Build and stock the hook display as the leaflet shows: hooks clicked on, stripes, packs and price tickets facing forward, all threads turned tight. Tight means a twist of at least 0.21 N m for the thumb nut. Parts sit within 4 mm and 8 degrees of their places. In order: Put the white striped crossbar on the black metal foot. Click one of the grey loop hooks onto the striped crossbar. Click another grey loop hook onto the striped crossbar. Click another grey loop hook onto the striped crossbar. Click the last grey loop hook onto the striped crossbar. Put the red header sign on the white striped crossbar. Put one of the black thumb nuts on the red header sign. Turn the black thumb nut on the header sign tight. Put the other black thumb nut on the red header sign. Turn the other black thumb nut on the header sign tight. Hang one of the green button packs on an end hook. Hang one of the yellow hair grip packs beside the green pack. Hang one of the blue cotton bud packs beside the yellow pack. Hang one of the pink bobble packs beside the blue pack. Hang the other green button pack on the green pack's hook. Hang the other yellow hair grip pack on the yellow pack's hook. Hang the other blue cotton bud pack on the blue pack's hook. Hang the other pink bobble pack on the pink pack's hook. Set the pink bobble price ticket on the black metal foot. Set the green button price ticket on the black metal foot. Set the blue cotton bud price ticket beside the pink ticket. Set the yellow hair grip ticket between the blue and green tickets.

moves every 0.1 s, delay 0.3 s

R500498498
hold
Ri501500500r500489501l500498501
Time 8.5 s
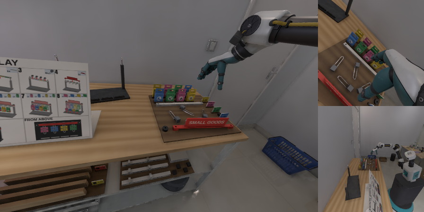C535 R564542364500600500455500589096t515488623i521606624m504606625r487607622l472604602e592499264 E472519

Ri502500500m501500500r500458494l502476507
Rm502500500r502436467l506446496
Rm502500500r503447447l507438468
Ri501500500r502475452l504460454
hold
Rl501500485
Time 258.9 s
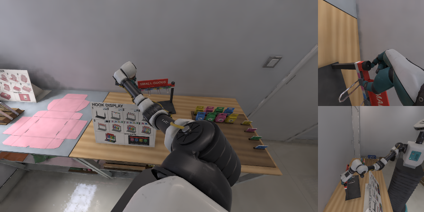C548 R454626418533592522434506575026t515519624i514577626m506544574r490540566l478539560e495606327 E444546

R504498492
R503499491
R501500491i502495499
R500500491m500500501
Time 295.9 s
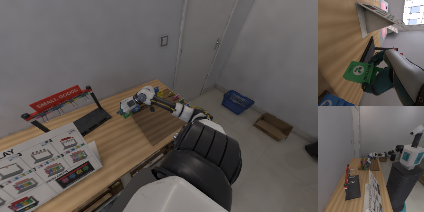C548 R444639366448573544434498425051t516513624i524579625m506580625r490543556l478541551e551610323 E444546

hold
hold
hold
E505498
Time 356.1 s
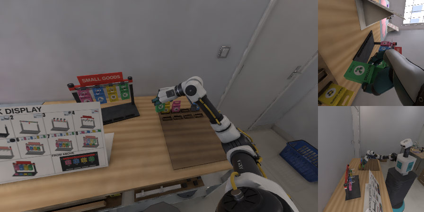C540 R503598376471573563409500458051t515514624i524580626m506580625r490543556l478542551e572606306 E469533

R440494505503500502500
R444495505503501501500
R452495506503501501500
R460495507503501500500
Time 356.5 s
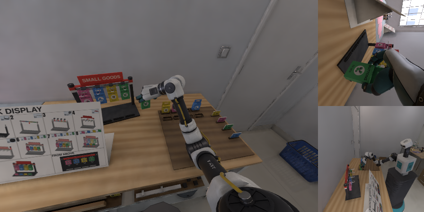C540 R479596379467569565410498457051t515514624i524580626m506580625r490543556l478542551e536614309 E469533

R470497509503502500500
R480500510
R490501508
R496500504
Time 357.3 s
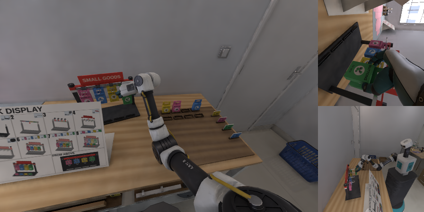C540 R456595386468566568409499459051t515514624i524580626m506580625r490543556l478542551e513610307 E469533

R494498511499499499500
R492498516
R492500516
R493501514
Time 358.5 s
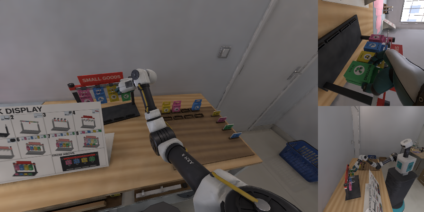C540 R452596396468567568409499458051t517513624i524580626m506580625r490543556l478542551e510602311 E469533

Rt500497500i500503500m500503500
R500498498t500496500i500504500m500504500
R501495497
R502492494i500502500r500499502l500499501
R503490491t499499500r500500504l501498503
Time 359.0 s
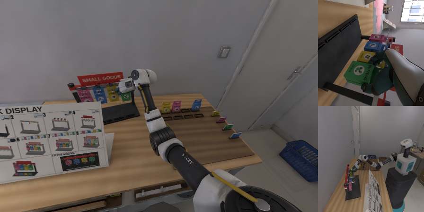C540 R452596396468566568409499458056t516511624i524582626m506582625r490543556l478542551e510602311 E469533

R504487490t499500500r500499504l501498506
R504484491r500498506l500499504
R502487494r500498505
Rr500499505l500500502
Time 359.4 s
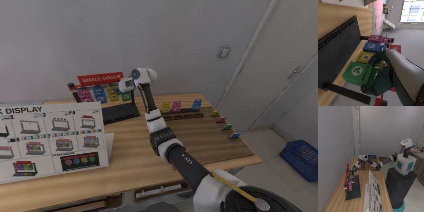C540 R453594394468566568409499458061t516509625i524584626m506584625r490542559l478541553e510602311 E469533

R500499498r500500502
Rr500500502
R500496497m500501500l501500502
R502487493
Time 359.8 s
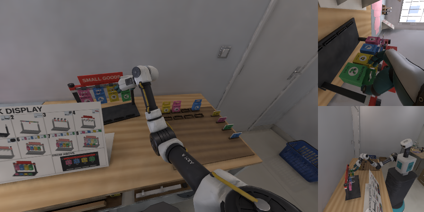C540 R454590392468566568409499458061t516509625i524584626m506584625r490540565l478540557e510602311 E469533

R507478487
R523481480500501501500l500499501
R540490477500503503500
R554505483500504503500
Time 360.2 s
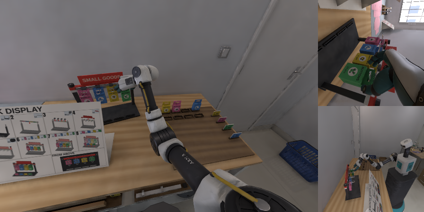C540 R454587390468566568409499458061t516509625i524584626m506585625r490540566l479540559e510601312 E469533

R559517491500505501500
R561524497500506500500
R560525499500506499500
R561526500500507499500
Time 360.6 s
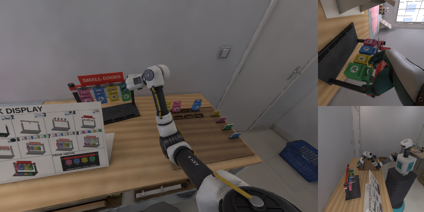C540 R472586383469565570407497462061t515509625i524585626m506585625r490540566l478539560e532611311 E469533

R559526501500507498500
R555526503500506498500
R550525505500506498500
R541523508500505499500
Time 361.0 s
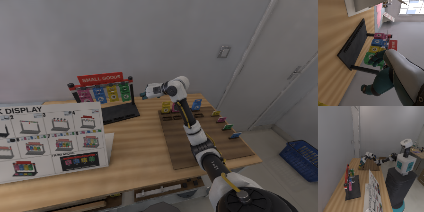C540 R498597383477565572404498472061t515509625i524585626m506585625r490540566l478539560e570611304 E469533

R531521510500504499500
R516520509
R503517506
R498510502
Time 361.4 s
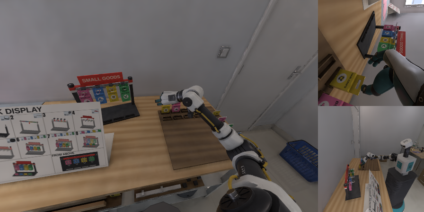C540 R518608387485566574402500480061t515509625i524585626m506585625r490540566l478539560e593598296 E469533

hold
hold
hold
hold
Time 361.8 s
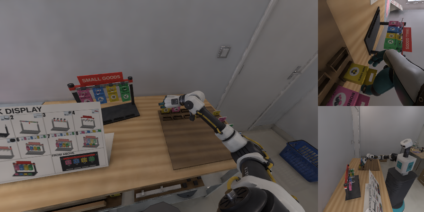C540 R521615389486566574402500481061t515509625i524585626m506585625r490540566l478539560e592601295 E469533

hold
R499498499
R499498500
hold
hold
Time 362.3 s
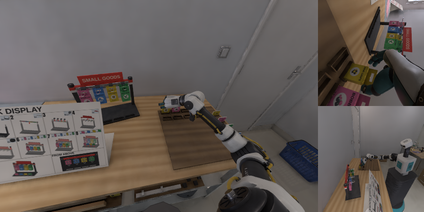C540 R521615389486566574402500481061t515509625i524585626m506585625r490540566l478539560e592601295 E469533

hold
R499504503501501500500
R498510508
R497512509
R497508507
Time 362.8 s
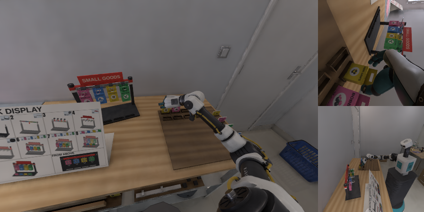C540 R520615389486566574402500481061t515509625i524585626m506585625r490540566l478539560e591602295 E469533

R498504503
hold
hold
hold
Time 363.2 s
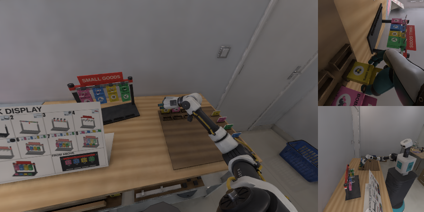C540 R520620393486565574402500481061t515509625i524585626m506585625r490540566l478539560e585608296 E469533

Rt500505500i500496500m500495500
hold
Rm500495500
Ri499499500m500499500
Rt500513499i499495499m500495499r500500498l501501498
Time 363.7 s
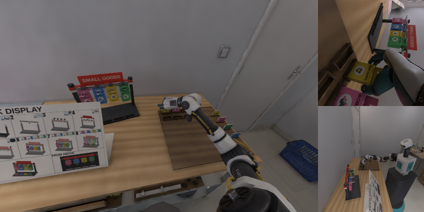C540 R520620393486565574402501482057t516511625i524583626m506583625r490540566l478539560e585608296 E469533

Rt501524496i499489498m500490497r500500497
Rt502529494i499486498m500487497l501500497
Rt501525495i499488498r500500497l501500497
R500491498t501523496i499487499m500487498r500500497
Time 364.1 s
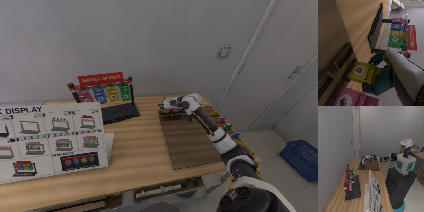C540 R520620393486565574402500482051t515514624i524581625m506581625r490540565l479540558e585608296 E469533

R500480498t501518497i499490499m500490498r500500497l500500498
R490473497499499500500t501514498i500492500m500492499r500500497l500500498
R473475494498496500500t500511498i500494499m500494499l500500498
R455477491497493500500t500508499i500496499m500495499r500501497l500501498
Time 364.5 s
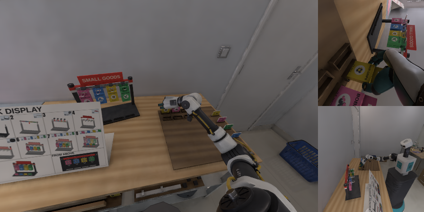C540 R520617393486565574402500482050t515515624i524580625m507580625r490540561l479540555e586606297 E469533

R445477488497491500500t500506500i499497500m499496500l500501498
R442477487497492499500
R441478486497492499500t501510499i499495500m499495499r500502499l500501499
R440479484498492499500t501513498i500494499m500494498
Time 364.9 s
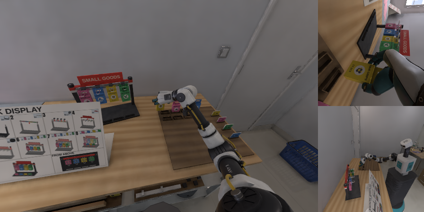C540 R503608390480568570404499473052t515513624i524580625m507580625r490540558l479540553e567612304 E469533

R440482482499494499500l500501499
R441486480500495500500m500494499r499501499
R441489478501496500500t500512499
R442491478503497500500
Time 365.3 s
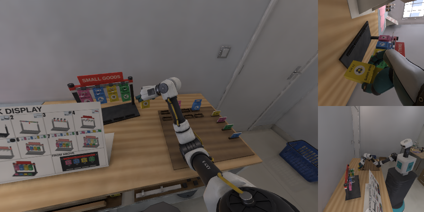C540 R478600384473571566407500463051t516514624i524580625m506580625r490542557l478541552e535615308 E469533

R445492481503499501500
R451493487503500502500
R458491496503500502500
R470494504503500501500
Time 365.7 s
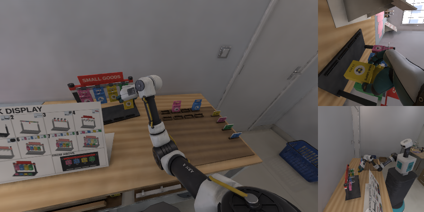C540 R454597376470569566409500459051t515514624i524580625m506580625r490543556l478542551e508613301 E469533

R480497509t500511499i500495500m500495499
R489500508501501500500
hold
R499498499
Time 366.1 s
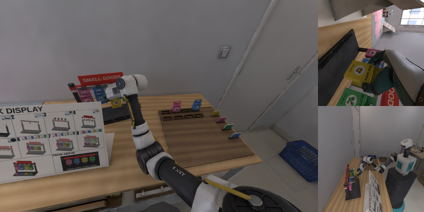C540 R440595377469566568409500459051t515514624i524580625m506580625r490543556l478542551e497609299 E469533

hold
hold
R498499505502500501500
R496499511503499501500
R495500513
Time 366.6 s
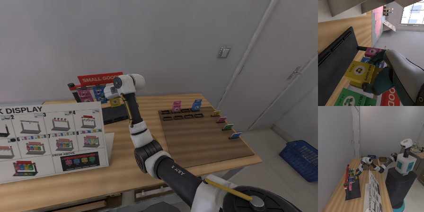C540 R439595379470566569409500459051t515514624i524580625m506580625r490543556l478542551e496608299 E469533

R494500511t500510499
R496500505
hold
hold
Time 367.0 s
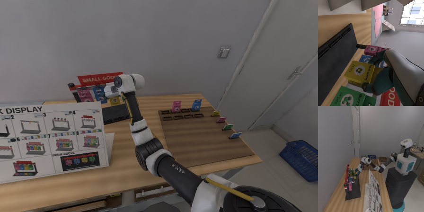C540 R437596383468564570409500459051t515514624i524580625m506580625r490543556l478542551e497605301 E469533

hold
hold
R499499499t500505500i500498500m500497500
Rt501500500i500499500m500499500
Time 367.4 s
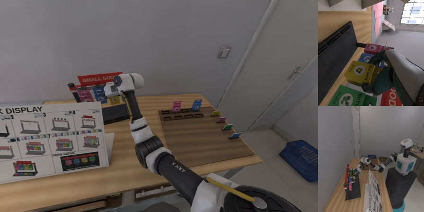C540 R437596384468564570409500459051t515513624i524580625m506580625r490543556l478542551e497605301 E469533

R500499499t500498500i500502500m500502500
R500499498t500496500i500504500m500504500
R500498498i500504500m500504500
R500496497i500503500
R502493494r500498504l500500503
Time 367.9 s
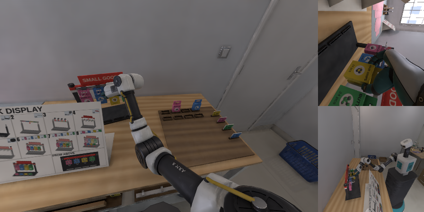C540 R437596385468564570409500459055t516511625i524581626m506581625r490543556l478542551e497605301 E469533

R503490491r500499504l501498505
R504485490r501497505l500499503
R505483491i499500500r500499506l501497504
R503487494
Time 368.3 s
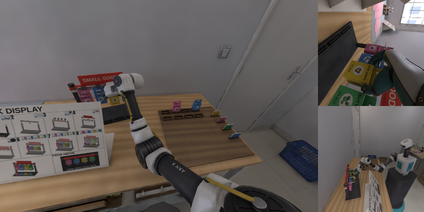C540 R437595383468564570409500459060t515509625i524584626m506584625r490542558l478542553e497605301 E469533

Rl501499503
Rr500500502
Rr500500501l500500501
Rt500506500i500494500m500494500l500500501
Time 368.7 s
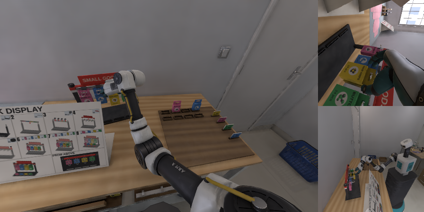C540 R439590381468564570409500459061t515509625i524585626m506584625r490540565l479538557e496605301 E469533

R500498499t500512500i500488500m500488500l500500501
R500497499500498500500i500488500m500488500
R500497500t500511500i500493500m500495500
R500498500499498499500t500503500i500495500m500495500
R499498500499497499500t500503500
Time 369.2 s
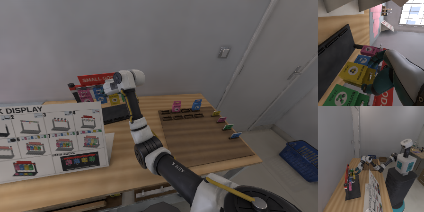C540 R439590381468564570409500458046t515516625i523577626m506576626r490540566l478539559e497604302 E469533

R499497500499497500500t500501499m500498499
R499497500499497500500t500511497i500494498m500494498r500500498l501501499
Rt500504499i500497499m500497499r500501500l501500500
R500497500500498500500t500510498i500494499m500494499r500501498l500501498
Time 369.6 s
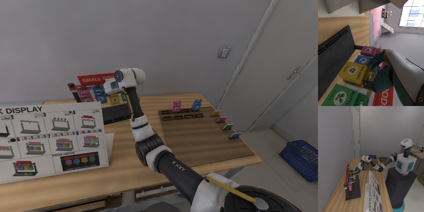C540 R439590381466565568411501455033t515522625i523570626m506570626r490540566l478539559e498603303 E469533

R499498500500497500500t499496501i500503501m500503501r500500501l500500501
R498498503m500503501
R497499504
R497498504t500497501
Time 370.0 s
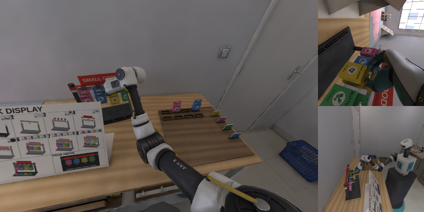C540 R438589382464565566412500452020t516530623i523565624m506565624r490541565l479539558e498601305 E469533

R497498504
R497498503
R498499503
R498498502
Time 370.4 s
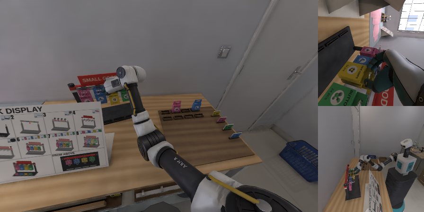C540 R437589384463566566413500451029t515525624i523569625m506569625r490540566l479539560e498599306 E469533

hold
R501496496
R503495492
R502496493
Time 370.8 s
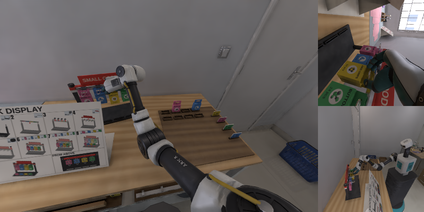C540 R436589386463566566413500451029t515524624i523569625m506569625r490540566l479539560e498598307 E469533

hold
hold
hold
R503487493t500494500i500506500m500506500
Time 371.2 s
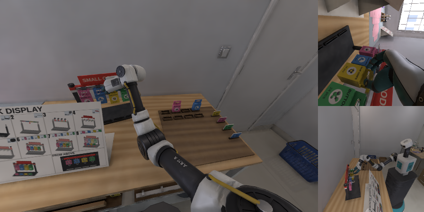C540 R437588384463565566413500451029t515524624i523569625m506569625r490540566l479539560e498599306 E469533

R509477488t500484500i500516500m500516500
R526473489498501499500
R544477495497502497500
R558485502496502497500
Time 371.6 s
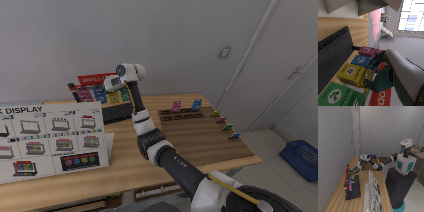C540 R439584382463565566413500451041t515519624i523575625m506575625r490540566l479539560e498599307 E469533

R564493507495502497500m500501500
R566500511495503497500
R566504513495504497500
R564508513495503497500
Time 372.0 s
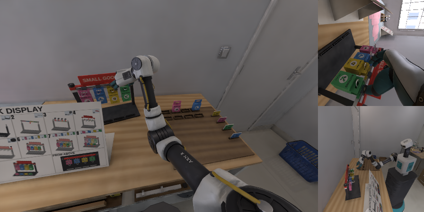C540 R461578382467570563412501453061t515509624i523585625m506585625r490540566l479539560e513599314 E469533

R565509514495503497500
R565511513495504497500
R565511513495504497500
R564511512495504497500
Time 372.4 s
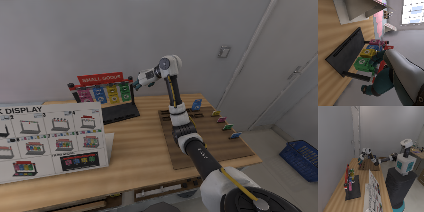C540 R489582388473576560409502458061t515508624i523585625m506585625r490540566l479539560e540599319 E469533

R564512512496504498500
R563512510496504499500
R565513510496505498500
R565513509497505498500
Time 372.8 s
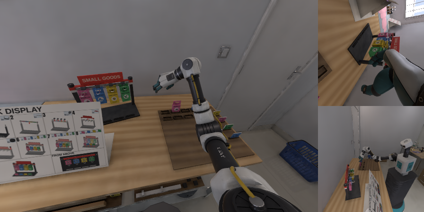C540 R516588393480581556407502463061t515508624i523585625m506585625r490540566l479539560e564594317 E469533

R564514507497505499500
R564515506497505500500
R562516505498506500500
R560519504499506499500
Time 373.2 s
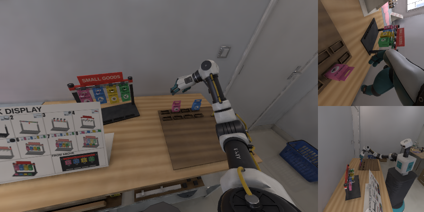C540 R544594397485584552405502469061t515508624i523585625m506585625r490540566l479539560e581587312 E469533

R555521503499506500500
R546521502500505500500
R534520502500504500500
R518519502500503500500
